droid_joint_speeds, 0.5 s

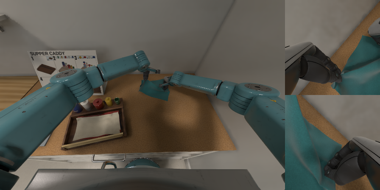R joints 75 28 -94 70 40 -47 65, 637 -172 814, 2 1 -100, 100 1 2, 0, tips 14 39 122, 21 46 124, 7 45 124. L joints 82 2 -83 58 44 -63 55, 638 -24 917, 1 0 -100, -99 15 -1, 0, tips 16 -38 126, 22 -50 126, 3 -45 125. Torso joints 310. Base. Head 0 52. Camera 142 0 1359, 62 0 -79, 0 -100 0

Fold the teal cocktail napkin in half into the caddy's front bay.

[0.03, 0.05, 0.02, 0.11, 0.01, -0.07, 0.01, 1.00, 0.001, -0.001, 0.001, 0.000, 0.000, 0.000, 0.000, 0.000, 0.000, 0.02, -0.02, 0.01, -0.05, 0.02, 0.01, -0.04, 1.00, 0.000, 0.000, 0.000, 0.000, 0.000, 0.000, 0.000, 0.000, 0.000, 0.000, 0.000, 0.000, 0.000, 0.00, 0.00]
